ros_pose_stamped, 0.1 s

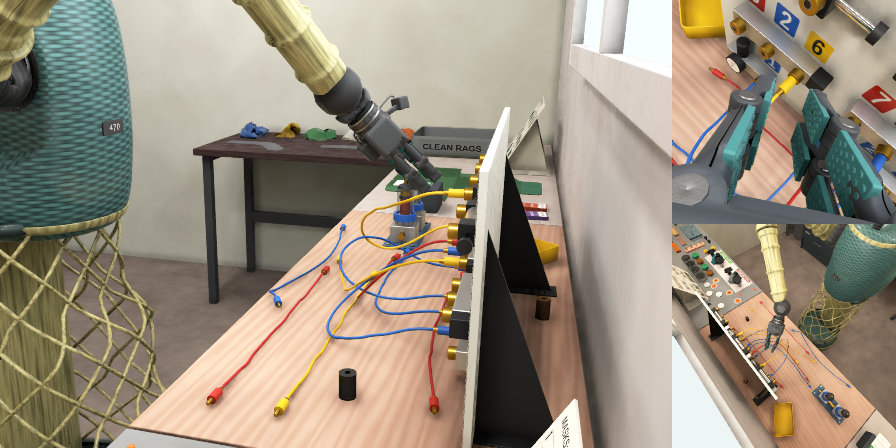R 797 131 265, 59 40 -70, 55 -83 0, 26. Camera 1090 -1113 527, -34 90 -27, 94 35 0
pose: {position: {x: 0.7967, y: 0.1310, z: 0.2654}, orientation: {x: -0.883, y: -0.265, z: -0.371, w: 0.114}}
gripper: {position: 0.0260}

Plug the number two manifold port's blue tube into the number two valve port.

pose: {position: {x: 0.7797, y: 0.1763, z: 0.2451}, orientation: {x: -0.860, y: -0.332, z: -0.361, w: 0.141}}
